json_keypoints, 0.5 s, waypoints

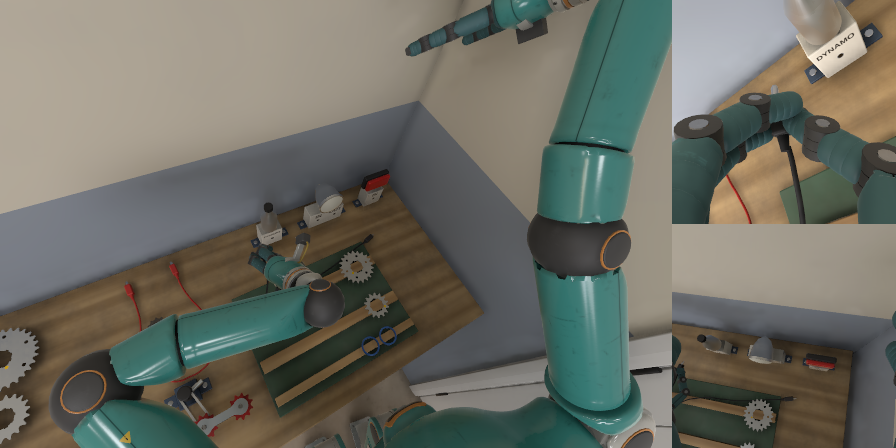R 647 -156 528, 60 29 -75, 36 -93 -8, 126, tips 0 -75 146, 12 74 147, -12 74 147. L 551 158 135, 75 20 -63, -26 -80 -55, 0, tips 0 8 144, 12 3 143, -12 -13 147. Camera 258 215 771, 43 -31 -85, -35 -92 16
{"right": {"points": [575.0, -191.3, 617.3, 620.8, -88.4, 533.4, 672.9, -224.4, 522.2], "thumb": [0.0, -74.9, 145.6], "index": [11.5, 73.6, 146.7], "middle": [-11.5, 73.6, 146.7]}, "left": {"points": [461.8, 134.5, 211.1, 548.9, 150.3, 129.5, 554.0, 166.2, 140.4], "thumb": [0.0, 8.0, 143.7], "index": [11.5, 2.7, 143.1], "middle": [-11.5, -13.4, 147.4]}}

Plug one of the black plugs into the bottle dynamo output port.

{"right": {"points": [575.0, -191.4, 617.2, 620.8, -88.3, 533.4, 673.0, -224.3, 522.1]}, "left": {"points": [498.5, 77.4, 130.0, 583.6, 105.5, 49.6, 585.5, 122.4, 60.0], "thumb": [0.0, -9.5, 134.2], "index": [11.5, 11.7, 138.0], "middle": [-11.5, 9.6, 136.4]}}
